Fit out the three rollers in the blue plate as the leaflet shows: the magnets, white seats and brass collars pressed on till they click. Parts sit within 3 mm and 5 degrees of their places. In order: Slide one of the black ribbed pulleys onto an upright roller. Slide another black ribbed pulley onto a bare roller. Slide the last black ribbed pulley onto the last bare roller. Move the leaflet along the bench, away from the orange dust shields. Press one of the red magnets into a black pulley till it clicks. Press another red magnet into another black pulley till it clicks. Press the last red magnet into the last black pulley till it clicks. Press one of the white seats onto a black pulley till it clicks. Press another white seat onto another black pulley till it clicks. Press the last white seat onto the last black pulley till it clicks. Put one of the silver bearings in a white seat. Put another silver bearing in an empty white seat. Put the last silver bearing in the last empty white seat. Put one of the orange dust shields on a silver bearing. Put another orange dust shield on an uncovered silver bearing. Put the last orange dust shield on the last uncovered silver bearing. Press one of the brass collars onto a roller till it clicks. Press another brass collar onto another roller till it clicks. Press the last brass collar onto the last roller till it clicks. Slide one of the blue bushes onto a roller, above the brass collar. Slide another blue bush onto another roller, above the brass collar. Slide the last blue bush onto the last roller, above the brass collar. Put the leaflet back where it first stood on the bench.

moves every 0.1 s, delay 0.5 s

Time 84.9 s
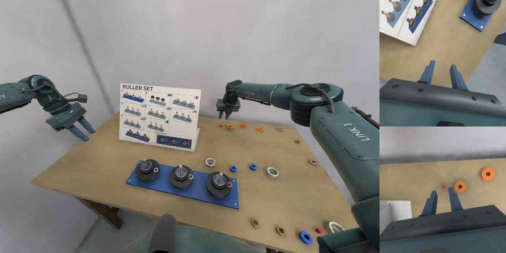C538 R551609407501594533600500497028e571541319 L396589348528596502507500400038e381533272

hold
R501501499
R502502498
R502504497
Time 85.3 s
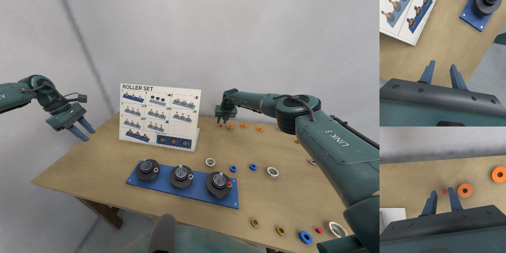C538 R550616408501594534600500496028e569545319 L396589348528596502507500400038e381533272

R502505498
R501506499
R500506500
R499505500
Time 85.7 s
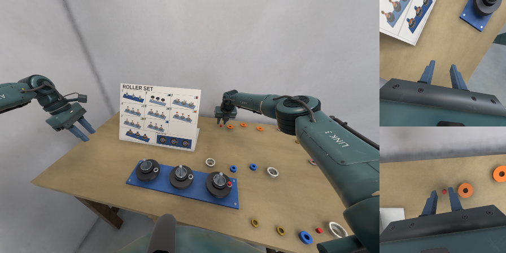C538 R551617407501594534600500497028e570545319 L396589348528596502507500400038e381533272

R500505499
hold
R500502500
hold
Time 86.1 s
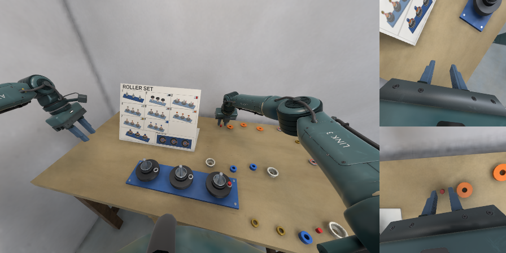C538 R551619407501594534600500496028e570546319 L396589348528596502507500400038e381533272

R499501500500500500472
hold
hold
hold
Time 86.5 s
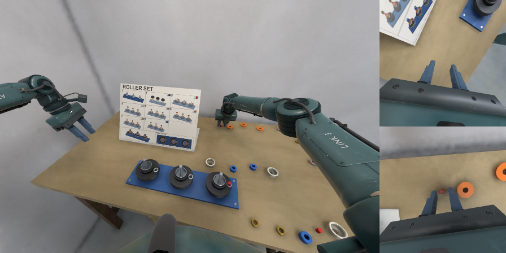C538 R551620406501594534600500496028e570547319 L396589348528596502507500400038e381533272

hold
hold
hold
hold
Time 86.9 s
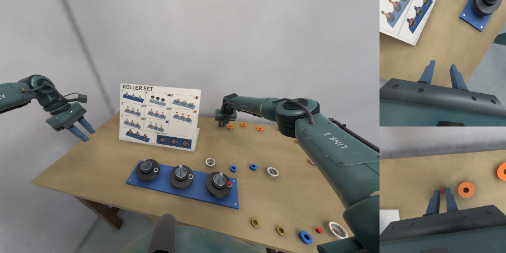C538 R551621406501594534600500496011e570547319 L396589348528596502507500400038e381533272

R500494500
R500486498500500499500
R496475492500497499500
R491468484500493500500
R486467472500488500500e530464490
R482472463499484500500
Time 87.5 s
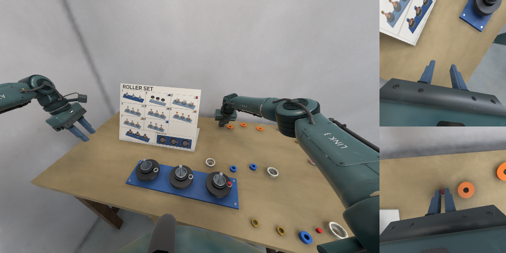C538 R551620406501594534600500496010e570546319 L396589348528596502507500400038e381533272

R479479458499482500500
R478484457499481500500
R477488456499481500500
R477491456499480500500
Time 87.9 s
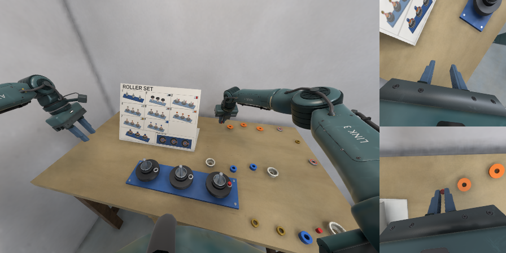C538 R548608400499594535600499506010e579535316 L396589348528596502507500400038e381533272

R478493457500481500500
R478494457500481500500
R477496457499481500500e509492492
R477497457499481500500
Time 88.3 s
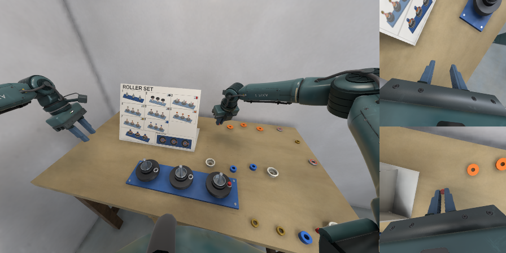C538 R538601383490594533595499531010e590526310 L396589348528596502507500400038e381533272

R477498457499481500500
R478498457499481500500
R478499457500481500500
R478499457500481500500
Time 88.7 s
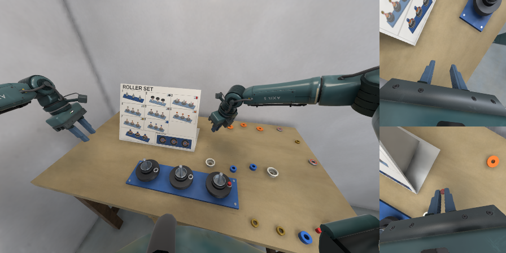C538 R529598365481594529583499556010e596523306 L396589348528596502507500400038e381533272

R478500457499481501500e498495500
R478500457499481501500
R478502458500482500500
R478503459500482500500
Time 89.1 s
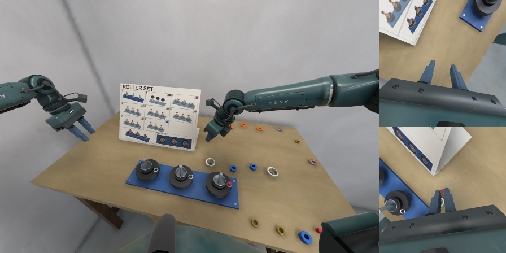C538 R519597347475594523565499576010e597522305 L396589348528596502507500400038e381533272

R480506463499484500500
R484508468499486500500
R489513478500491500500
R494517488500495500500
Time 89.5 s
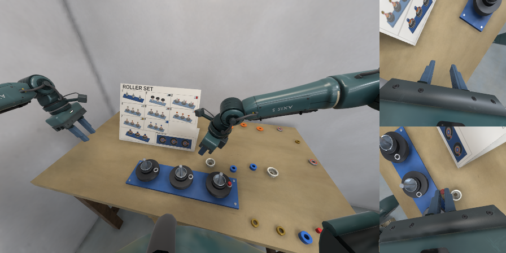C538 R510597329469594515542499591010e595520306 L396589348528596502507500400038e381533272

R498516495e494505505
R499510499
R500505500
hold
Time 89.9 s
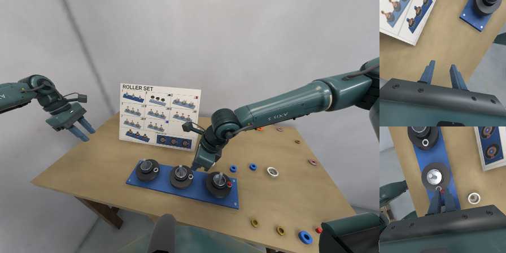C538 R503601316467594509523499597010e590521309 L396589348528596502507500400038e381533272

hold
hold
R499500500
R498502500
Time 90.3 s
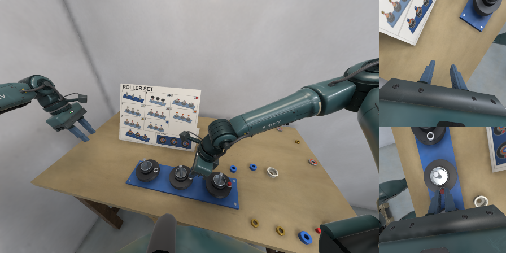C538 R503606315467594508522500598010e589523310 L396589348528596502507500400038e381533272

R498503500
R499503500
R500503500
R500504500
R500504500
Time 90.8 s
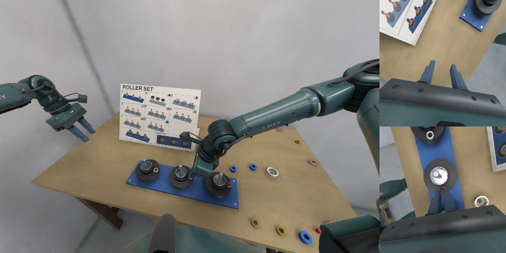C538 R502606315467594508522500598010e588523311 L396589348528596502507500400038e381533272

R500504500
R500505500
R499506500
R499505500
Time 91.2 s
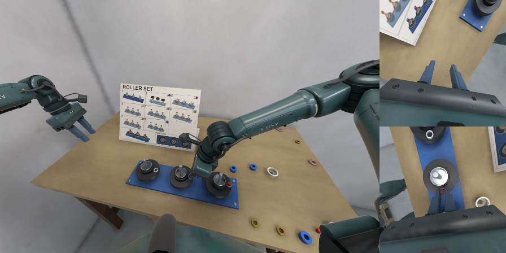C538 R502608315467594508522500598010e588524311 L396589348528596502507500400038e381533272

R499506500
hold
hold
R499504500
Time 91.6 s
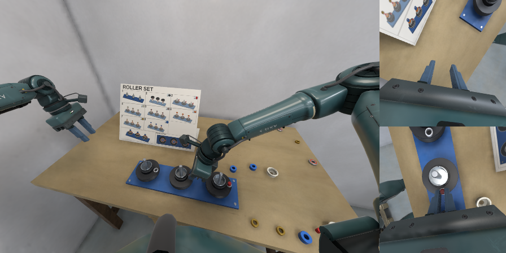C538 R502609315467594508522499598010e587525311 L396589348528596502507500400038e381533272

R500502500
R500501500
R500500500
R500500500500499500500
R500500500500499500510
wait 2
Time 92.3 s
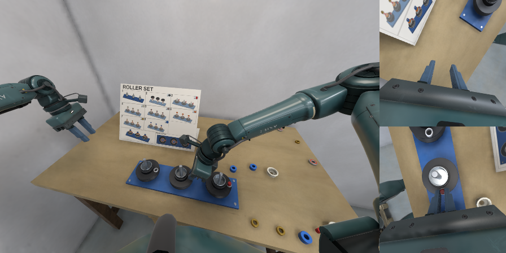C538 R502609315467594508522500598010e588525311 L396590348528596502507500400038e381533272

hold
hold
hold
R499493500
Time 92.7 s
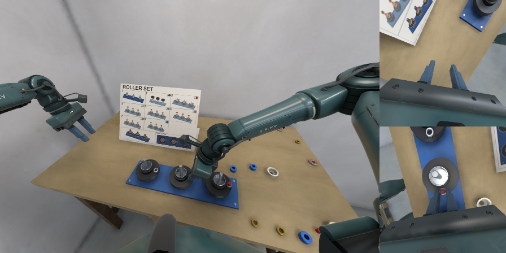C538 R502609315467594507521500598020e588525311 L396589348528596502507500400038e381533272

R500485500
R505473500500498500500e510484490
R512466499500495500505
R524467497500490500500
R535476495500485499500
R542486493500481499500
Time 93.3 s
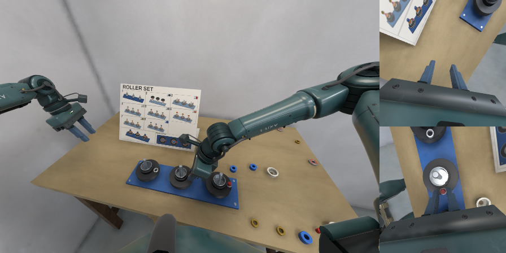C538 R502606315467594508521500598020e588524311 L396589348528596502507500400038e381533272

R543494492500480499500
R544498491500480499500e536513468
R544500490500480499500
R544501488500480498500
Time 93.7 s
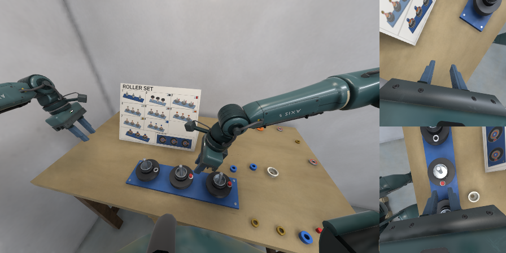C538 R511593314466594503508499600025e600519302 L396589348528596502507500400038e381533272

R544502487500480498500
R543502487500480498500
R543502487500480499500
R543503485500480498500
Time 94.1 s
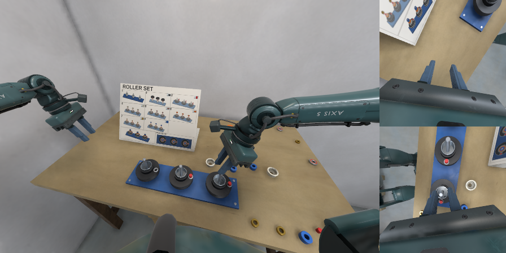C538 R529591310467594494479499598025e616525288 L396589348528596502507500400038e381533272

R543503484500480498500
R543504483500480498500
R544506482500480498500
R543507481501481498500
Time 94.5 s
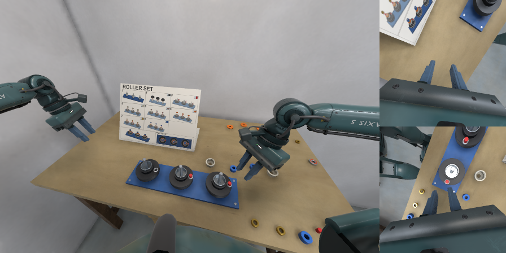C538 R546592304471595486453499588025e626534274 L396589348528596502507500400038e381533272

R543509480501480498500
R543511479500480499500e501523462
R542513479500480499500e500517461
R541517478501480499500e498510459
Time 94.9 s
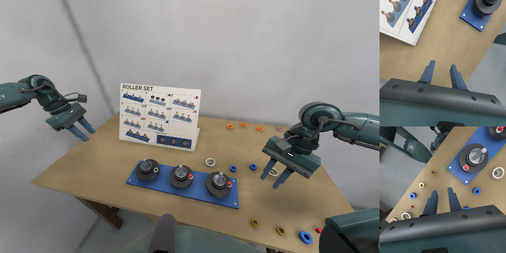C538 R564593297478595479430499571025e631542259 L396589348528596502507500400038e381533272

R541521477501481498500e497500459
R537526479500483498500e497495464
R532530482500486498500
R522530487500490499500
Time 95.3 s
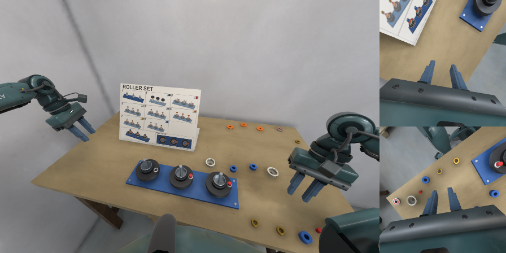C538 R581597289484595475413498549025e632551242 L396589348528596502507500400038e381533272

R513527492500494499500
R506520497500497499500
R502513499
R500507499
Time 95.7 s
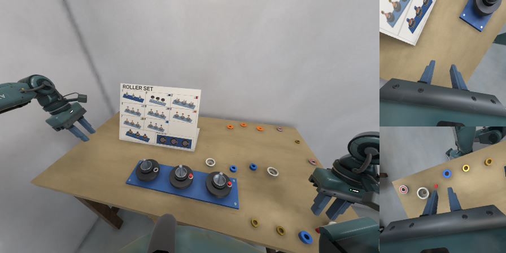C538 R596607280492596473404499526025e631551227 L396589348528596502507500400038e381533272

hold
hold
hold
R499500500
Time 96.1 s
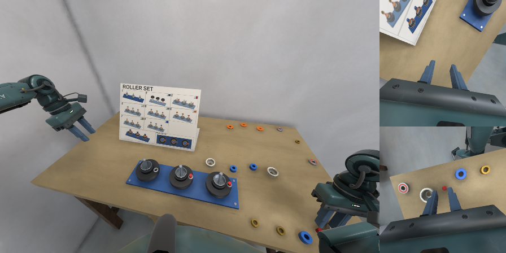C538 R599616277494596472402500520025e631550225 L396589348528596502507500400038e381533272

R497502499
R496504499
R497505499
R498505500
R500506500
R500506500e500503499
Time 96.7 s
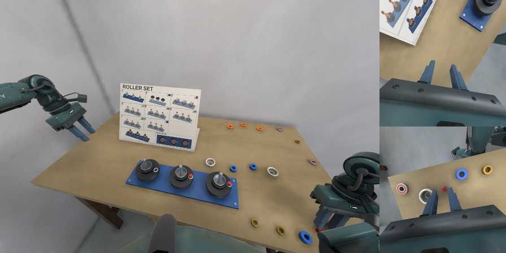C538 R599617277494596472402500521025e631549225 L396589348528596502507500400038e381533272

R500505500
hold
R500502500
hold
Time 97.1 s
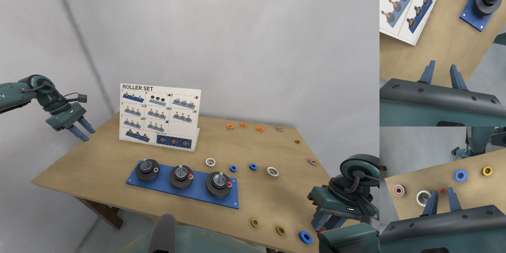C538 R598619277494596472402500521025e631549226 L396589348528596502507500400038e381533272

R500500500500500500475
hold
R500500500
hold
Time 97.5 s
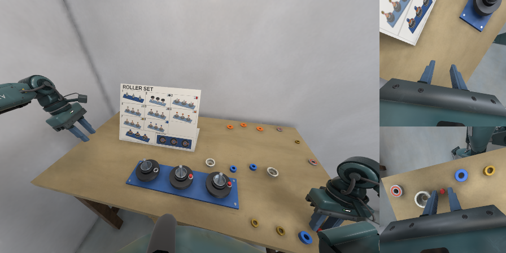C538 R598621277494596472402500521025e631550226 L396589348528596502507500400038e381533272

hold
hold
hold
hold
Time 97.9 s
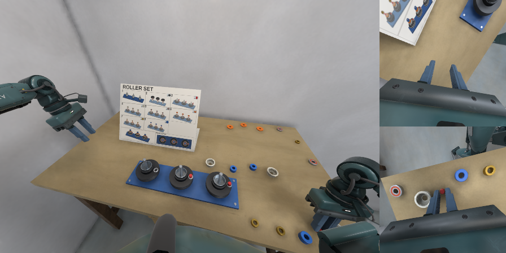C538 R598621277494596472402500521011e631550226 L396589348528596502507500400038e381533272

R500494500
R499486500
R493474503500502500500
R486465507500505500500
R474462513500509500500e503503521
R464464518500512500500
R456470522500515500500
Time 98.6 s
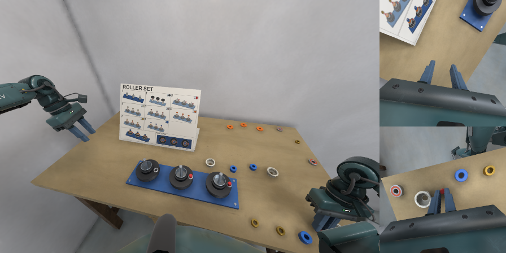C538 R598619277494596472402500521010e631550226 L396589348528596502507500400038e381533272

R452475523499516500500
R449481523499517501500
R448484523500518501500
R447487523500519501500
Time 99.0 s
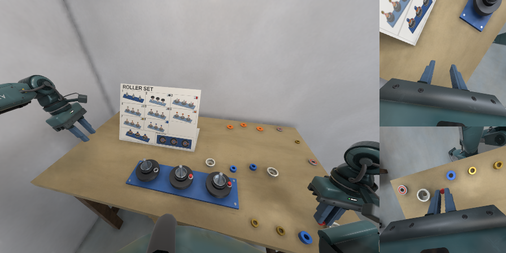C538 R588604282491596474405500532010e632550233 L396589348528596502507500400038e381533272

R446489523500519501500
R445492523501519501500
R445494521501519501500e474480552
R444495521500519501500e470477550
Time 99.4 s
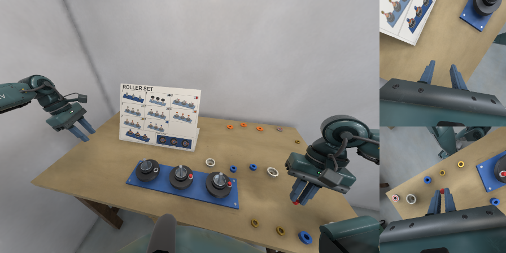C538 R568595292486596476415501553010e632543256 L396589348528596502507500400038e381533272

R445495520500520501500
R444496519500520501500
R444497518501519501500
R444499518501519501500
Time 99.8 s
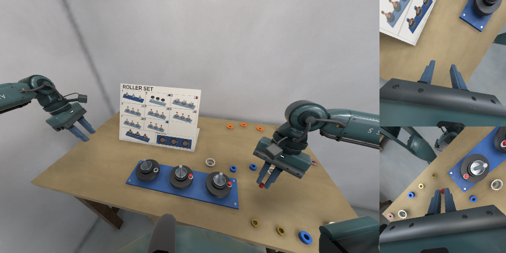C538 R549591300481596480430501572010e624535279 L396589348527596502507500400038e381533272

R444499517501520501500
R445500516500520501500e451487529
R445501515500520500500
R444503514500519500500
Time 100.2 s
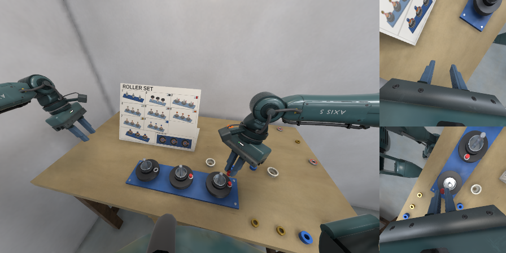C538 R526589308476596486452501588010e608527298 L396589348527596502507500400038e381533272

R444505513501519501500
R446509513501519501500
R448513511501519501500
R456519509501516500500e452503507
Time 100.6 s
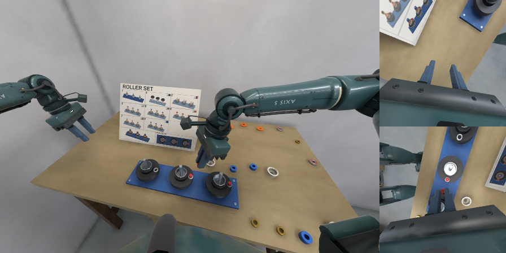C538 R503589315473596493478501598010e588522310 L396589348528596502507500400038e381533272

R466524507501512500500e460506504
R480526505500507501500e475510503
R491525503500504501500
R498518502
